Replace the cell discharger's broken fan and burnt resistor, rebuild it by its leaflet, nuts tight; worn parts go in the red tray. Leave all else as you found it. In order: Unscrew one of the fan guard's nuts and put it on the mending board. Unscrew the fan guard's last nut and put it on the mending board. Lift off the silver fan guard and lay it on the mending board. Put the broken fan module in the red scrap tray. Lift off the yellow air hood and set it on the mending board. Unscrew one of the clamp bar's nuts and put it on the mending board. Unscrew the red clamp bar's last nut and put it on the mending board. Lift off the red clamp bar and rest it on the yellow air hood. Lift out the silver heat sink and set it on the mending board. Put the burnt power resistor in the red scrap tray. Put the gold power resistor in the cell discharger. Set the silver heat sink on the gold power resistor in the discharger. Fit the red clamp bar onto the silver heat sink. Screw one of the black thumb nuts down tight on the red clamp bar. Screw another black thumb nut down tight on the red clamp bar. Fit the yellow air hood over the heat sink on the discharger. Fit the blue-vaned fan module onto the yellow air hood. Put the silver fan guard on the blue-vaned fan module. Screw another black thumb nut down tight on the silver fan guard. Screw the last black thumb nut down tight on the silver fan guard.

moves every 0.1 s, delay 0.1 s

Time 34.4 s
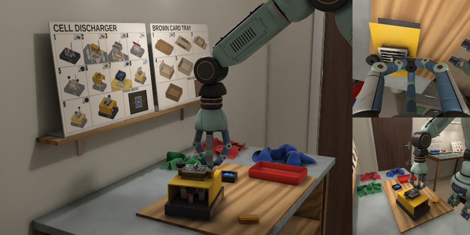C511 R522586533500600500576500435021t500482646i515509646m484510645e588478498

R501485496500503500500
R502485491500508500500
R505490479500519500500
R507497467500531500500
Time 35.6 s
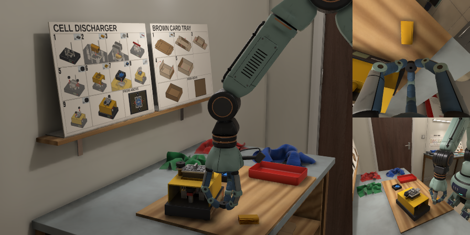C511 R528610505501600500447501415020t500482646i515509646m483509646e581480491

R501522497499507500500
R500513499t500510495i487493493m513493493
R500506500500500501500t500504498i494497497m506497497
Rt500499500i501500500m499500500
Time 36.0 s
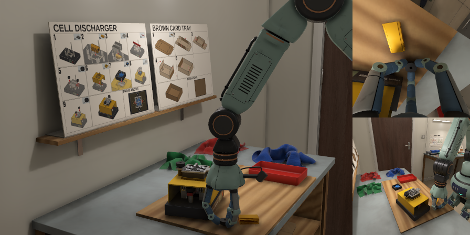C511 R529617504501600499442500418020t500482646i515509646m483509646e578483492

Rt500497500i502501500m498501500
Rt500497500i503502500m497502500
Ri502501500m498501500
Ri502501500
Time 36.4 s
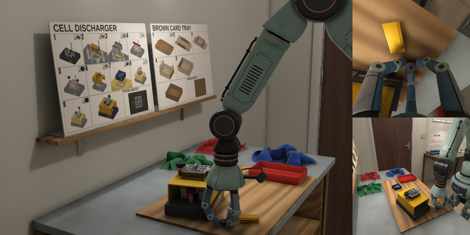C511 R529617504500600500442500418027t500478646i518510646m480511646e578483492

R500499500t500498500i502501500
R500493500t500498501i502502501m499501501
R500485500i502501501
R500473500
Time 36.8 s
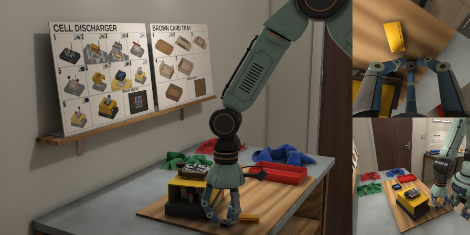C511 R529614504500600500442500418031t500476646i520512647m479512646e580481491

R500464500
R500458500
R500457500i501501500
R499459502
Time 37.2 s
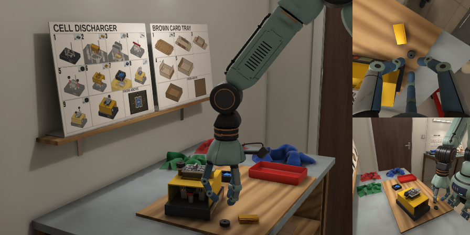C511 R529596504499600500442500418032t500476647i521512647m479512647e590474488

R497461505t500498500i501501500m499501500
R494470508500510499500
R491480510500524499500t500499500
R490490512500537499500
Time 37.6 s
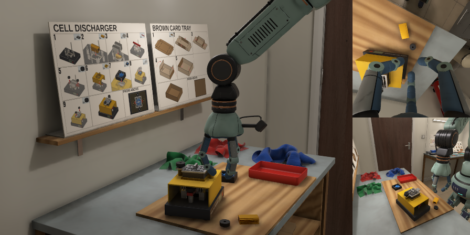C511 R526583507500600500430500429034t500474647i522513647m478513647e595470487

R488495515500545500500
R487497517500548500500
R486499519500550500500
R485500519501550500500
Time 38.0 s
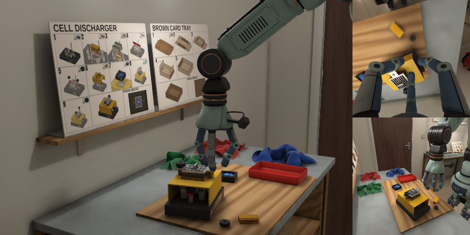C511 R521581514500600499400500492034t500475647i522513647m478513647e591473490

R484500520501550500500
R484500520500549500500
R484501520500550500500
R485501520501550500500
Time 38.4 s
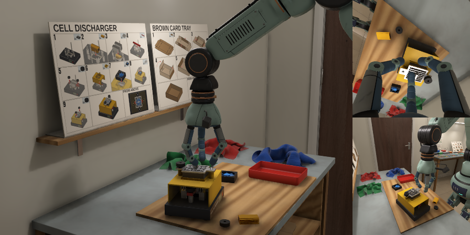C511 R514581523500600499422501562034t500475647i522513647m478513647e585478494

R485500519501549500500
R485500519500549500500
R485500520500550500500
R485500520501550500500
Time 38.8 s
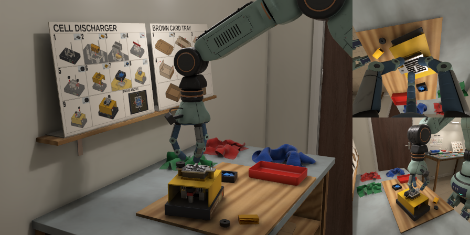C511 R508581532500600499484501599034t500475647i522513647m478513647e580484499

R485500519501549500500
R486501518501547500500
R488501516501540500500
R492500510500526500500
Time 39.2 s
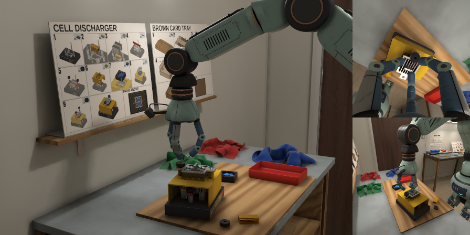C511 R502582539500600500550500587034t500475647i522513647m478513647e575490503

R497500504
hold
hold
R500507499
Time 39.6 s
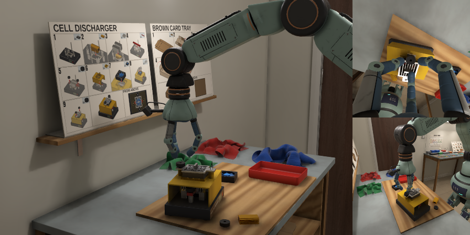C511 R501582540500600499557500582034t500475647i522513647m478513647e575491503

R500514499
R500516499
R500514499t500505500i495497500m505497500
R500509500
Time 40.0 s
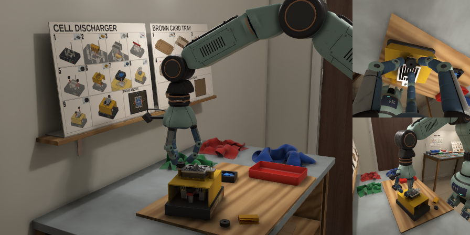C511 R501588540500600499557500582033t500476647i521512647m479512647e573493504

R500504500t500505500i495497500
R500501500t500502499i498498499m502499499
R500501500t500505498i493496497m507496497
R500501500t500509496i488493494m512493494
hold
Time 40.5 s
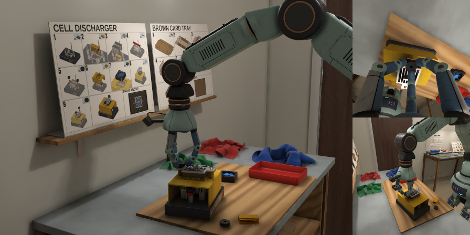C511 R501589540500600500557500582023t500481646i517510647m483510646e573493504

hold
R500500499500477501500i489494494
R500500499500454501500m511493494
R500500500500444500500t500508496i488492493m513493493
